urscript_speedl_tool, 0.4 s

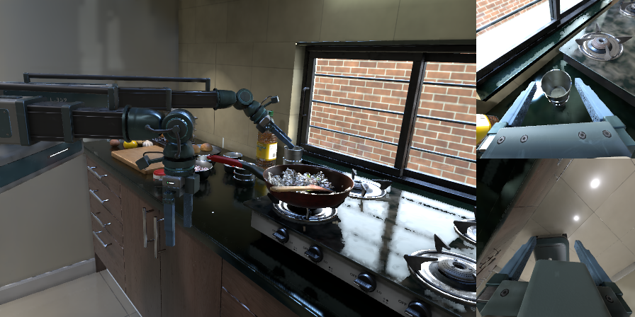R -115 370 680, 0 100 0, -26 0 -96, 80. L 205 284 1223, 77 63 -4, -5 1 -100, 80. Camera 1331, 1 28 96, 100 -5 0

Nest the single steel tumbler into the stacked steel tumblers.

speedl(in_tool([0.000, 0.000, 0.000, 0.00, 0.00, 0.00]), a=5) # right
rq_move(0) # right
speedl(in_tool([-0.072, 0.000, -0.141, 0.05, 0.16, -0.03]), a=5) # left
rq_move(0) # left
